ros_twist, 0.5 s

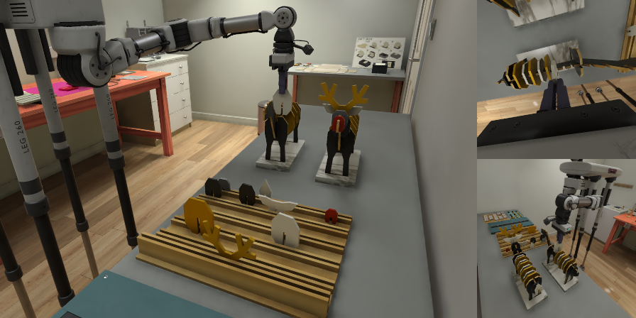R 659 414 256, 1 -1 -100, 2 -100 1, 4. Base. Camera 955 -640 493, -37 83 -41, 92 40 -2

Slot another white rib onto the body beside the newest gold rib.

twist: {linear: {x: -0.001, y: -0.001, z: -0.062}, angular: {x: 0.01, y: 0.00, z: 0.00}}
gripper: {position: 0.000}
cmd_vel: {linear: {x: 0.000, y: 0.000}, angular: {z: 0.000}}
